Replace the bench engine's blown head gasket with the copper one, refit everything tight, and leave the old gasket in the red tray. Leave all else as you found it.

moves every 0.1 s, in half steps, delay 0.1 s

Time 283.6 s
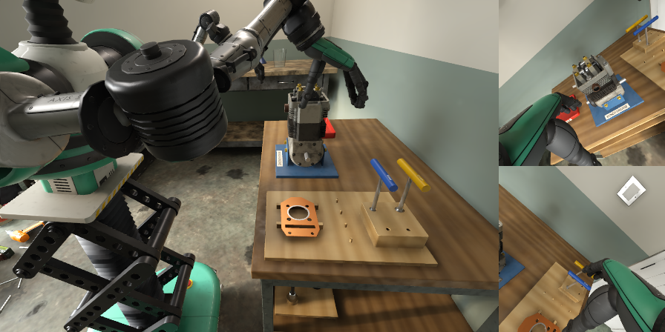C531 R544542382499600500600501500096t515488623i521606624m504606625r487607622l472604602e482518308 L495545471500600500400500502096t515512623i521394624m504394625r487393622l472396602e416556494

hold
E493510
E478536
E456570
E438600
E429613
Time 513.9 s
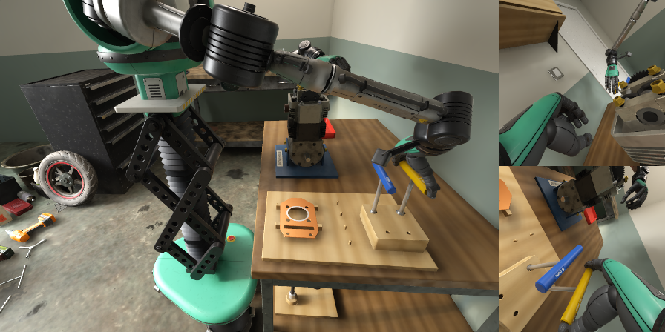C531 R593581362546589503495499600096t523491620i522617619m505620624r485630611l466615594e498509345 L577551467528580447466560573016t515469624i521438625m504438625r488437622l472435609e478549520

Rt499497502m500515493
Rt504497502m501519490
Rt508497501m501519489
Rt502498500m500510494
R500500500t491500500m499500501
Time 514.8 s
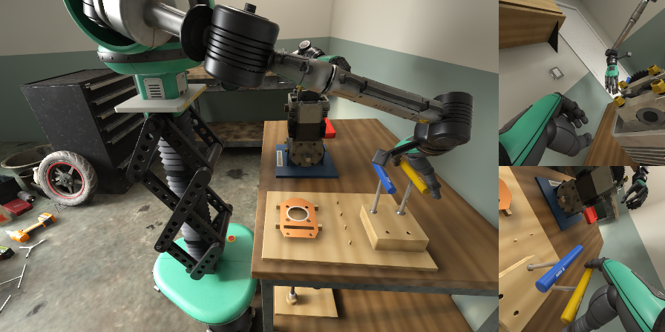C531 R593581362546589503495499600096t516488621i522617619m504636616r485630611l466615594e498509345 L577551467528580447466560573016t515469624i521438625m504438625r488437622l472435609e478549520

hold
hold
R500494500
R500488500
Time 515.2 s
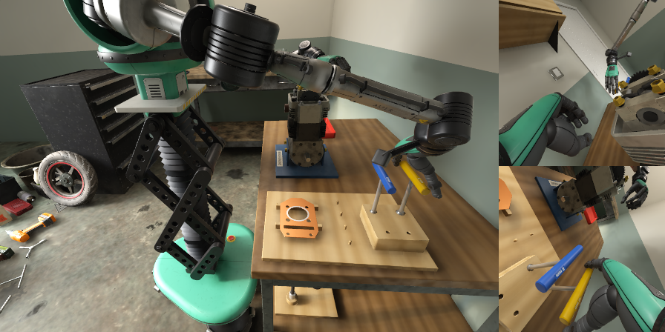C531 R593581362546589503495499600096t514489622i522617619m504635617r485630611l466615594e498509345 L577551467528580447466560573016t515469624i521438625m504438625r488437622l472435609e478549520

R500480500
R500474500
R500464500
R500458500
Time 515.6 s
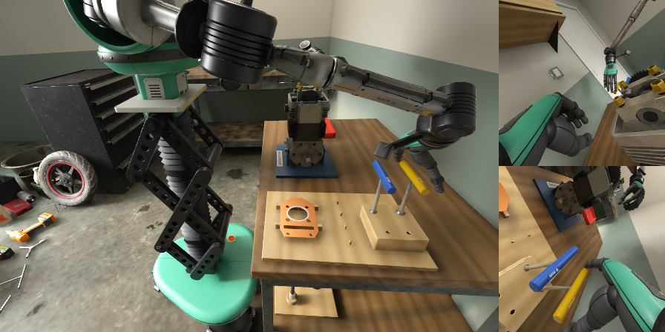C531 R593577362546589503495500600096t514489622i522617619m504635617r485630611l466615594e497507343 L577551467528580447466560573016t515469624i521438625m504438625r488437622l472435609e478549520

R500470498
R498486500
hold
hold
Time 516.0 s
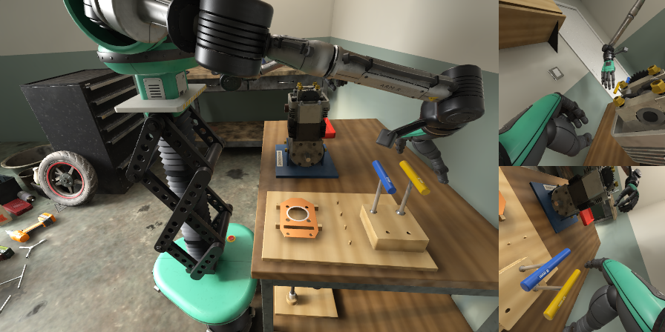C531 R593572362546589503495499600096t514489622i522617619m504635617r485630611l466615594e496504340 L577551467528580447466560573016t515469624i521438625m504438625r488437622l472435609e478549520

hold
R500500500m500499500
Rt500499501i498497502m499480507r500494504
Rt497499501i495492504m500436502r502454510l503479511
Rt501499501i494490504m501417472r504418486l509444507
Rt503499501i495492503m503438450r505425455l512428477
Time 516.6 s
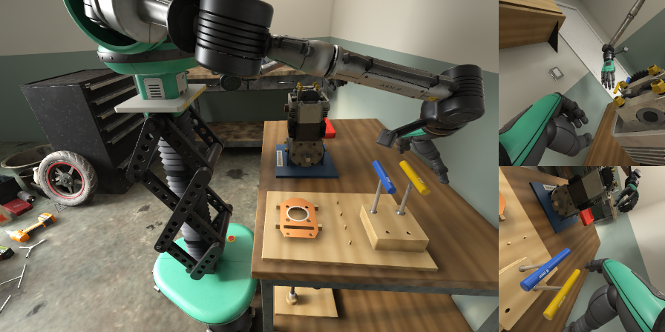C531 R593572362546589503495499600096t513488623i519612621m504587624r486598622l468602603e496504340 L577551467528580447466560573016t515469624i521438625m504438625r488437622l472435609e478549520

Rt502500500r504462448l508451456
Ri499498501l503482463
Rm500499495l501498486
Rl501500498
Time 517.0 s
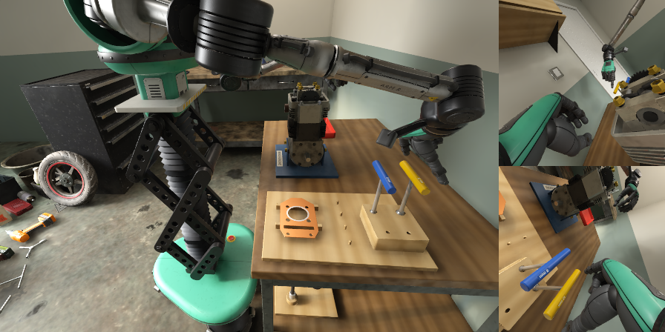C531 R593572362546589503495499600071t515489623i515606624m507544575r490540568l478539564e496504340 L577551467528580447466560573016t515469624i521438625m504438625r488437622l472435609e478549520

R498496504502504502500t500508502i500497501r500500498l500501497
R493486517505518506500t500514501i500492501
R487474531509536509500t500515499i500488501r500500499
R478464546511550513500t500512494i500490500
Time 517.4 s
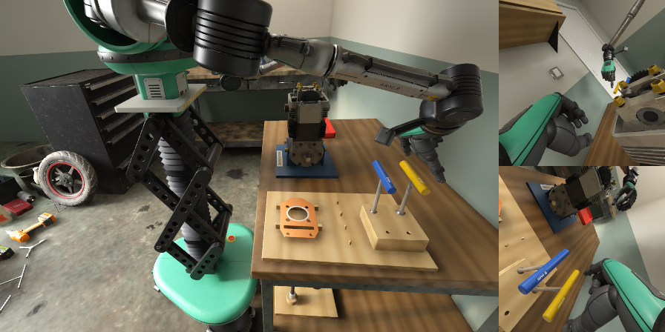C531 R593571363545589502500498600060t515496624i515600626m506543574r490540566l478539561e495504338 L577551467527580447466560573016t515469624i521438625m504438625r488437622l472435609e478549520

R473458555515558515500t500511487i500494498e463448451
R471456559517562514500t501510485i500493490e477436464
R473458557518562516500t501509488i501489482e488422481
R475460554516558517500t501512494i501490484
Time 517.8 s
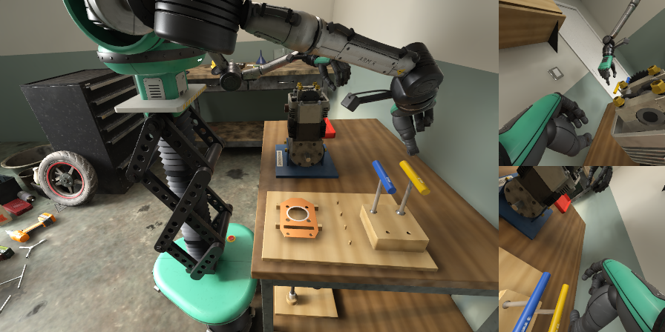C531 R587564372535593495537491592037t516513612i515586623m506543574r490540566l478539560e488494329 L576551467528580447466560573016t515469624i521438625m504438625r488437622l472435609e478549520

R478460550515554515500t501510498i501491492
R478468546515550513500t501509500i501490499
R480470540513546513500t500503500i501494500
R481472536511544513500t500502498i501494497m500500499r500500499l501500498e508440525
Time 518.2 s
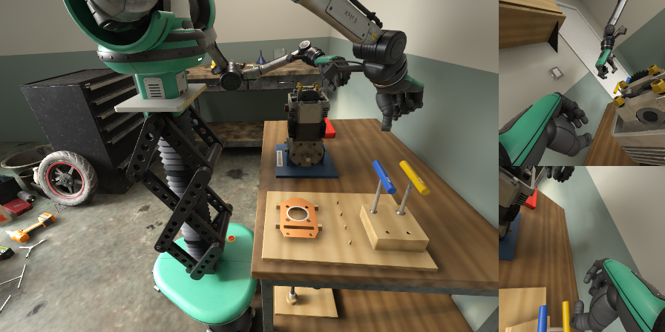C531 R582557382523597493569488571017t517525606i517572608m506543574r490540566l478539560e489476330 L577551467527580447466560573016t515469624i521438625m504438625r488437622l472435609e478549520

R480468540511548515500t499494500i500497500m500501500r500500501l501500500e501484506
R476464548515556515500t500499500i500497500r500500501e497516492
R471458559515560515500t500502501i500498501m500500501e504524496
R462462574513558513500
